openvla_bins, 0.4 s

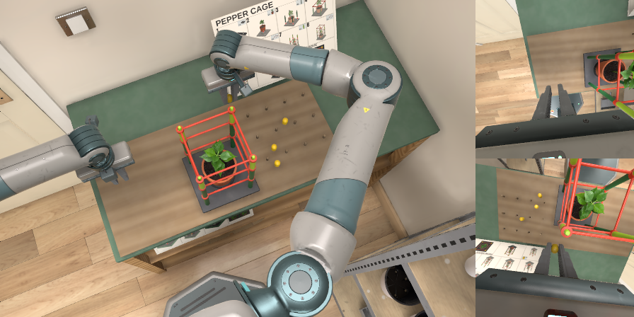R -24 -173 1261, 0 30 96, -93 36 -11, 18. L -315 51 1182, 0 30 95, 92 -37 11, 18. Base. Camera 1428, 0 -30 -95

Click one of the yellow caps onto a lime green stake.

82 141 70 128 128 128 0 128 128 128 128 128 128 35 128 128 128
